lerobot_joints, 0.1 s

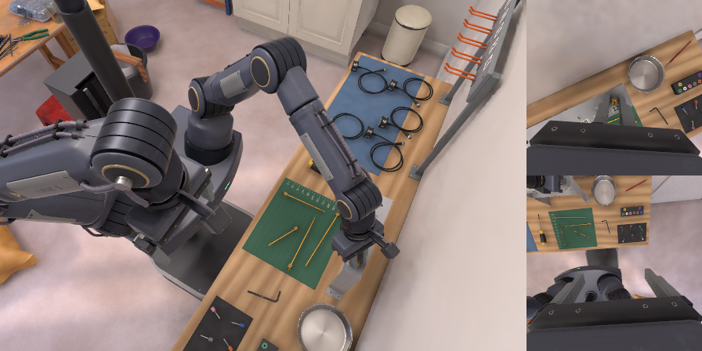R joints -4 0 26 75 -19 114 24, 320 -201 548, 0 0 -100, 0 -100 0, 110. L joints -28 50 -10 72 -11 46 -4, 611 -10 236, 30 -17 -94, -51 -86 0, 16. Torso joints 575. Base. Camera 523 -299 1036, -25 42 -87, 87 49 -1
{"right_j1.pos": -4.4, "right_j2.pos": -0.1, "right_j3.pos": 26.4, "right_j4.pos": 75.3, "right_j5.pos": -18.7, "right_j6.pos": 114.2, "right_j7.pos": 24.4, "right_grip.pos": 100, "left_j1.pos": -28.2, "left_j2.pos": 50.2, "left_j3.pos": -9.7, "left_j4.pos": 71.7, "left_j5.pos": -10.8, "left_j6.pos": 46.4, "left_j7.pos": -4.0, "left_grip.pos": 15, "t1.pos": 575.2, "forward.pos": 0.0, "left.pos": 0.0, "turn_left.pos": 0.0}

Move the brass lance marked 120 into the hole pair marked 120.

{"right_j1.pos": -4.4, "right_j2.pos": -0.1, "right_j3.pos": 26.4, "right_j4.pos": 75.2, "right_j5.pos": -18.8, "right_j6.pos": 114.3, "right_j7.pos": 24.4, "right_grip.pos": 100, "left_j1.pos": -28.2, "left_j2.pos": 50.3, "left_j3.pos": -9.7, "left_j4.pos": 71.6, "left_j5.pos": -10.8, "left_j6.pos": 46.4, "left_j7.pos": -4.0, "left_grip.pos": 24, "t1.pos": 575.1, "forward.pos": 0.0, "left.pos": 0.0, "turn_left.pos": 0.0}
